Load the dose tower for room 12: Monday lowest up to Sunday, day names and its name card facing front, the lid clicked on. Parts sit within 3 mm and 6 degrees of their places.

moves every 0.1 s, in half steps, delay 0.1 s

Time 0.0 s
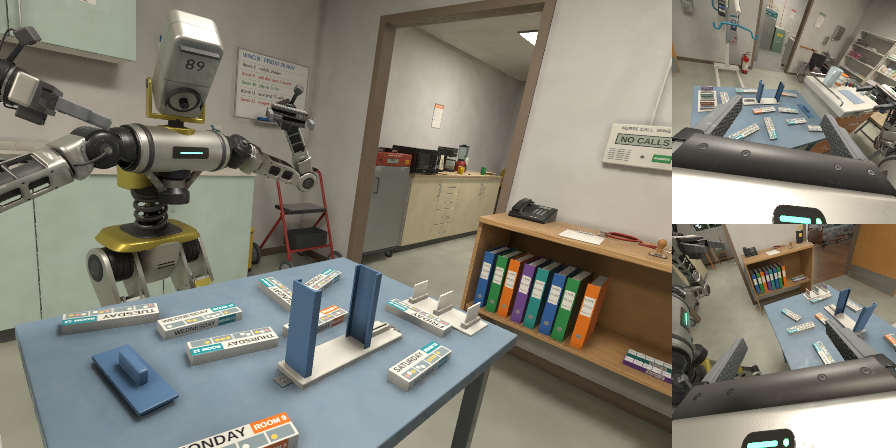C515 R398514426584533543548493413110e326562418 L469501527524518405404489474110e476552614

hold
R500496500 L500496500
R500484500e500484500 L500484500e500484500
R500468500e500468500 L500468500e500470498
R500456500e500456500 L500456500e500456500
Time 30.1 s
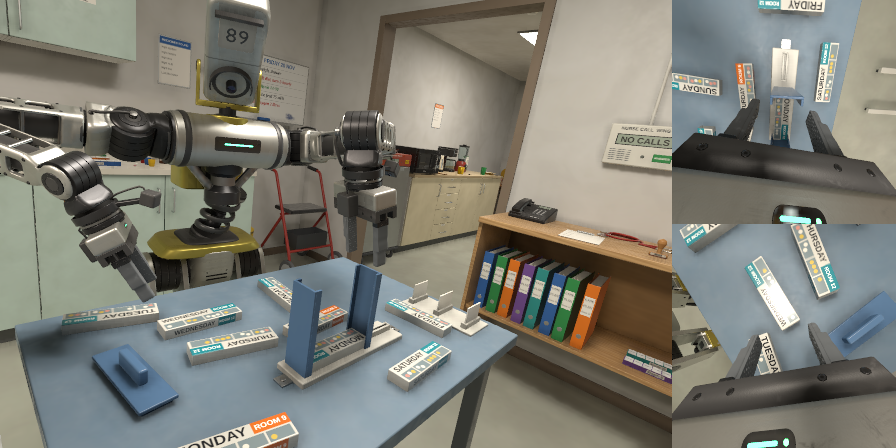C515 R426585404540589522549499413066e335517405 L523554410522597511546499411066e529504474

R484530526497478506500 L535492557507558485500
R491518515498488504500 L535494557505556486500
L533494557502556484500
L533494555500558484500
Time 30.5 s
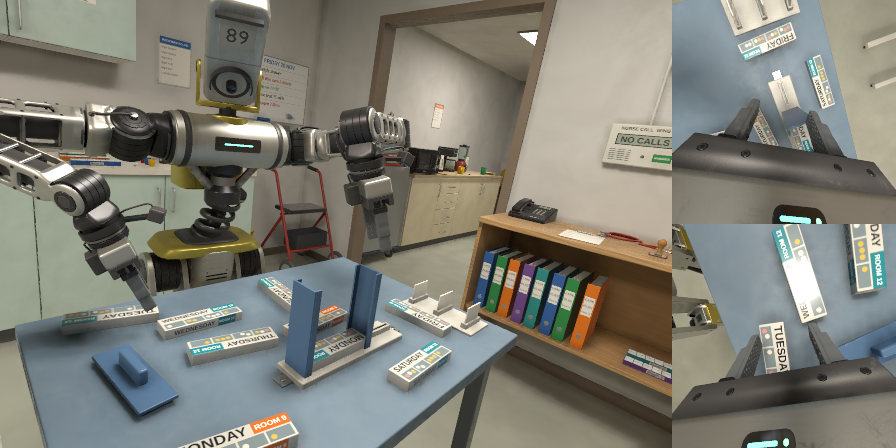C515 R423590408534591525558500419066e336518404 L530552422535594503509499400066e539501489

R500500498500500500500 L533494553500558484500
L533494553499556484500
L531494553497556484500
L529494554495558484500
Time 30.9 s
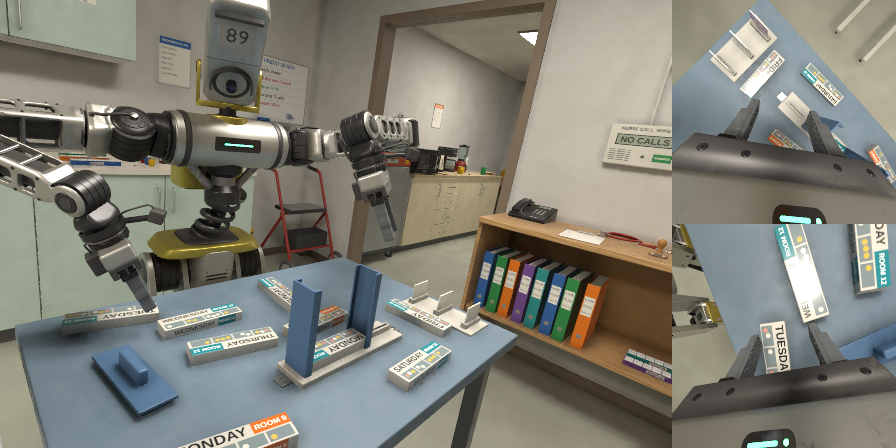C515 R423590408534591525558500419066e336519404 L537551433544589484466500406066e547502509

L529494554493558487500
L529494552491558489500
L527492552489558489500
L525492552487556489500
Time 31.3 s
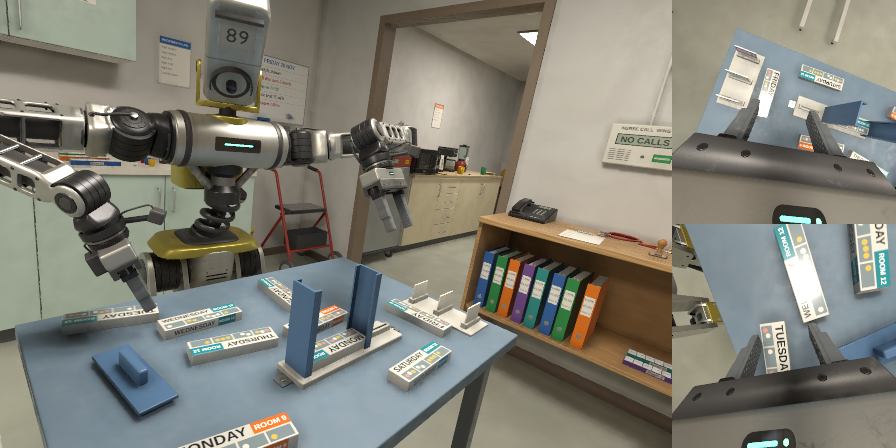C515 R423590408534591525558500419066e336519404 L543550445540582459429499430066e550508537

L525494552487556491500
L523494550487554493500
L518494543489546495500
R500500500 L513494533491536495500
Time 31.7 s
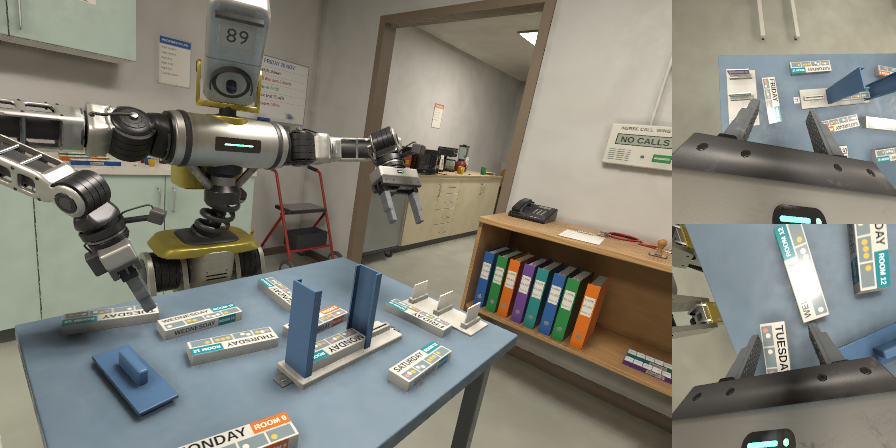C515 R423590408534591525558500419066e336518404 L548548456523575438407499464066e541516563

L510496521494524497500
L507500513496514498500
hold
hold
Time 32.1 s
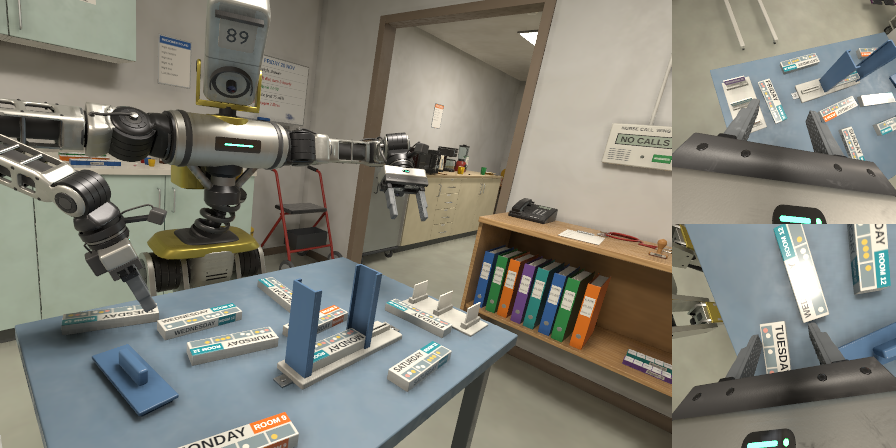C515 R423590408534591525558500419066e336519404 L550547460515572432402500479066e537518569

hold
B500500497
B500500485
B500500471
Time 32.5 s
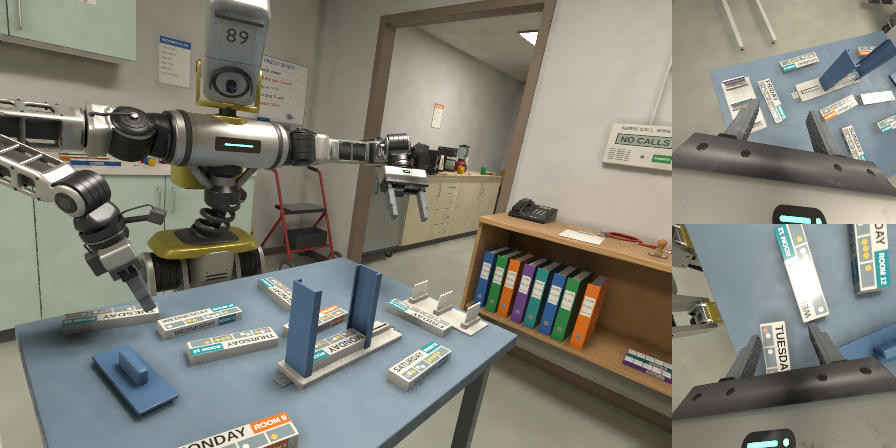C515 R423590408535591524557500418066e335519406 L550547459514572432402500480066e539518567

R498500500 L498498498 B500500465
B500500472
L500500500
R502500500
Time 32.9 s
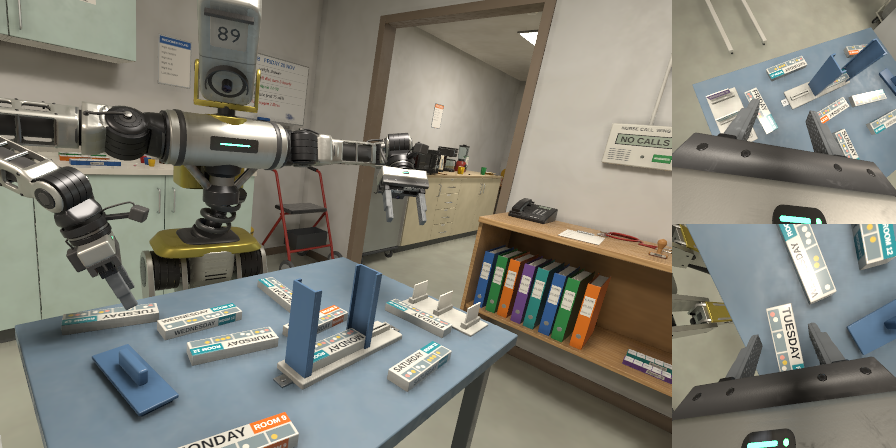C515 R415590409537591521550500413066e328518413 L545547448508572431401500488066e544518558

hold
hold
hold
R502504496
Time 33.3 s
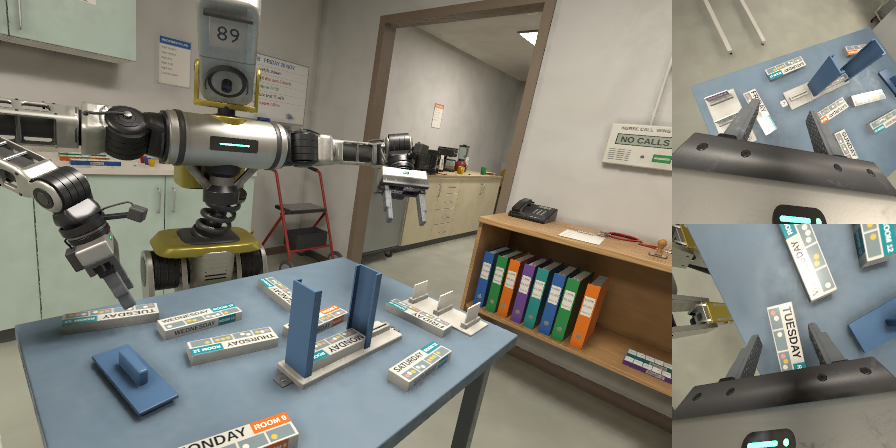C515 R415590409537591521550500414066e328519413 L545547449508572431401500488066e544518558

R503510494
R502514500
R503514508500498500500
R503508508
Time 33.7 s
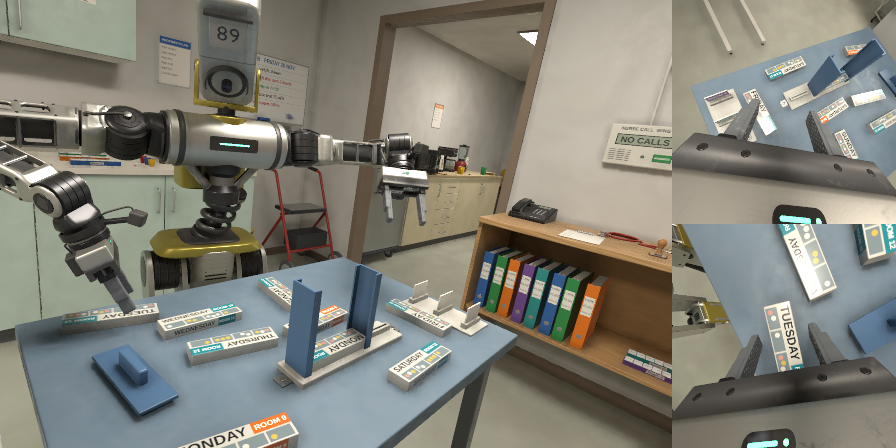C515 R416592409536591522551500414066e329520412 L545547449508572431401500488066e544518558

hold
hold
R505514506
R507528509500498500500
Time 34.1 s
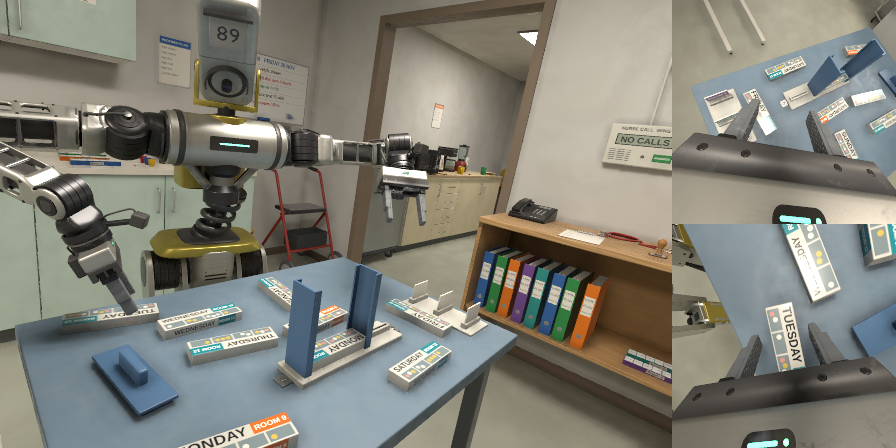C515 R416595410536591522551500414066e329521411 L545547449508572431401500488066e544518558

R509532509
R509528507
R506516503
hold
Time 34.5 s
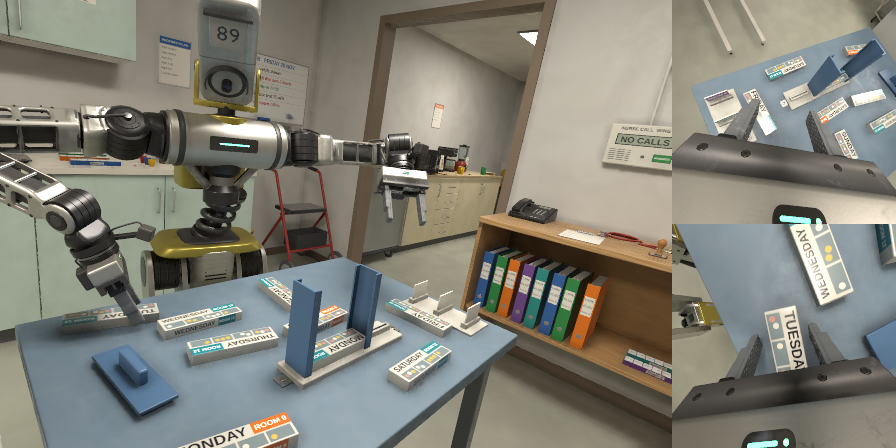C515 R418599411536591522552500414066e331524409 L546547449508572431401500488066e544518558

hold
R498500500500500500468
hold
R500500500
hold
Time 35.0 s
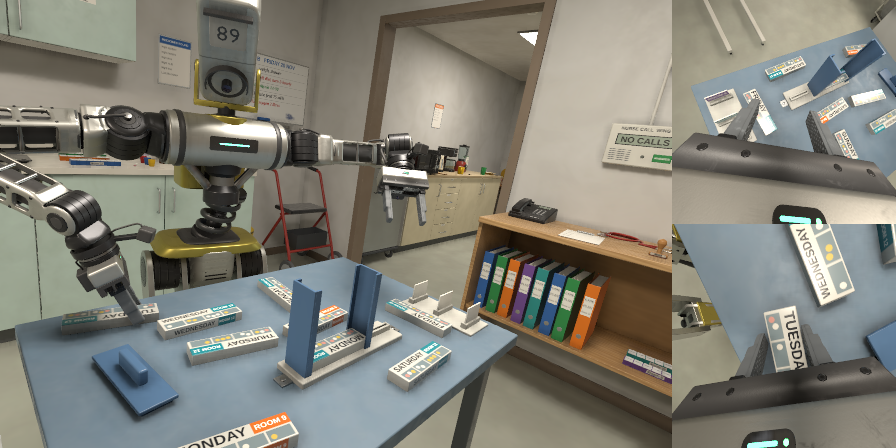C515 R418600411536591522552500414041e331524409 L545547449508572431401500488066e544518558

hold
hold
R500486500
R502470498
R511448493
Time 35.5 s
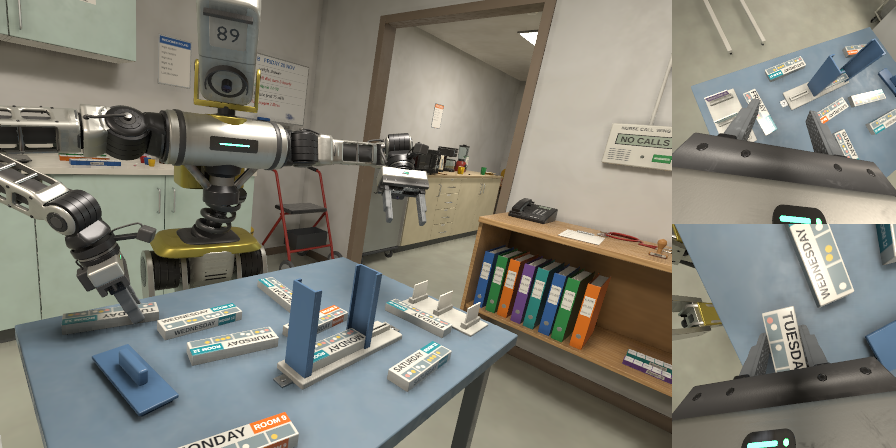C515 R418596411536591522552500414041e331523410 L545547449508572431401500488066e544518558

R527434487500498500500
R545436490500496500500
R564448496500496500500
R584456498500494500500
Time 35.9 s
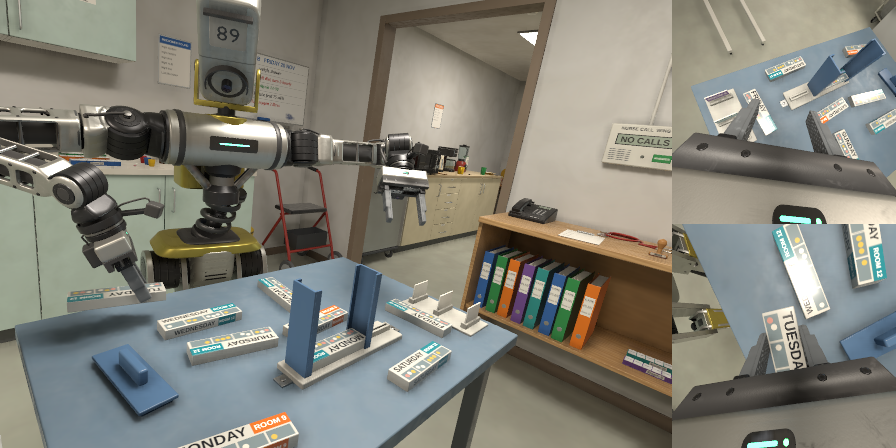C515 R425585409536591523553500415041e336527404 L545547449508572431401500488066e544518558

R602458496500494500500
R610458492500494500500e616540433
R612456490500494498500
R611456488500494498500
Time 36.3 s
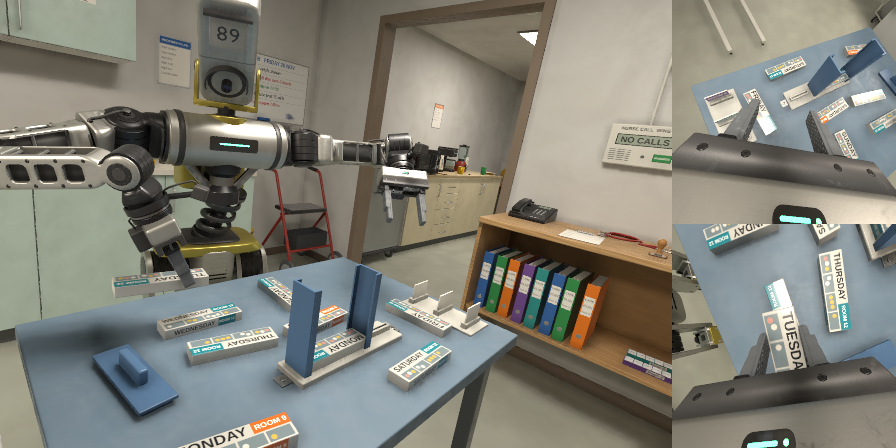C515 R447575408534591525557501418041e360537390 L546547449508572431401500488066e544518558

R611458488498494500500
R610458490498492500500
R610458490500492498500
R609458488500494498500
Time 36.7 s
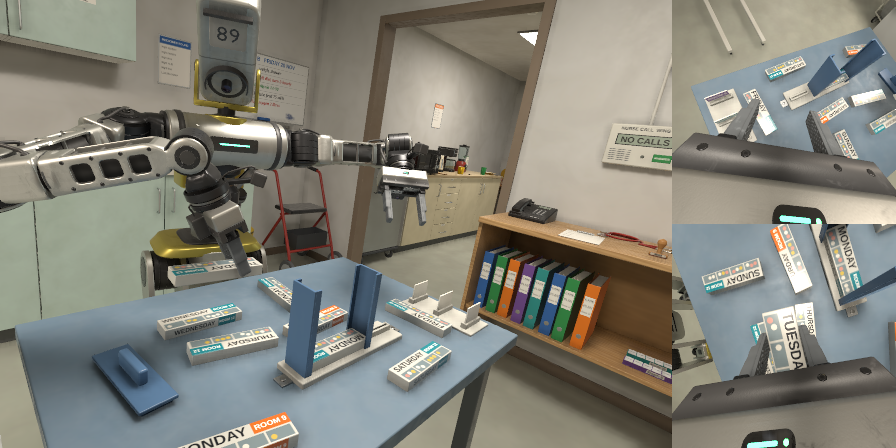C515 R474565405533591527562500422041e388536384 L546547449508572431401500488066e544518558

R609458488500494498500
R611458488500494498500
R609460488498494500500
R603462488498494498500
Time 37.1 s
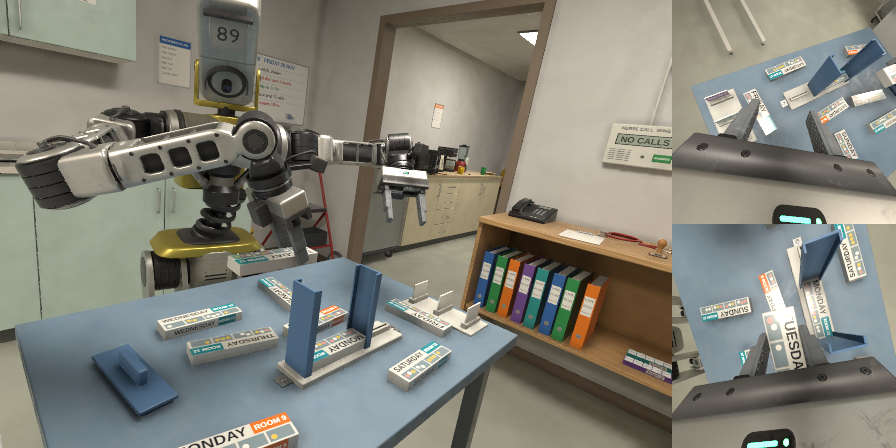C515 R495557402531591528565501424041e413528388 L546547449508572431401500488066e544518558

R593470489498494498500
R572496491
R548522494500498498500
R526528494
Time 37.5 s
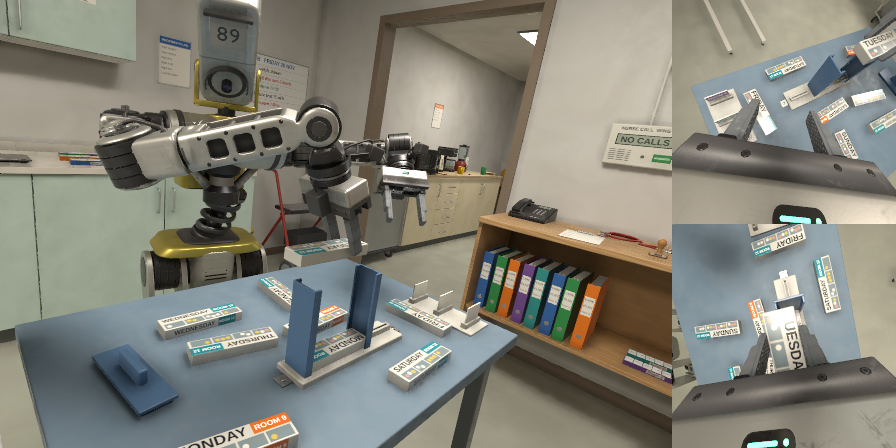C515 R513553401530591529568500427041e429523395 L546547449508572431401500488066e544518558

R508524495
R502516498
R500508500
hold
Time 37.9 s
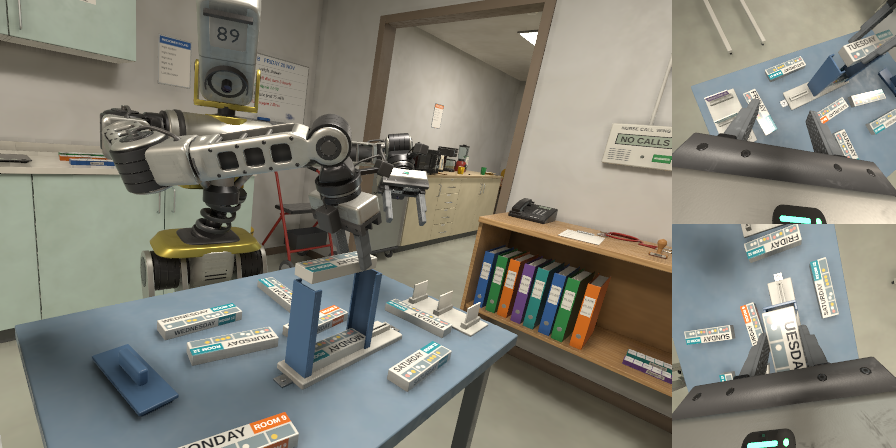C515 R516558400531591529568500427041e430525396 L545547449508572431401500488066e544518558

hold
hold
R507502505
R511506509
R509508507
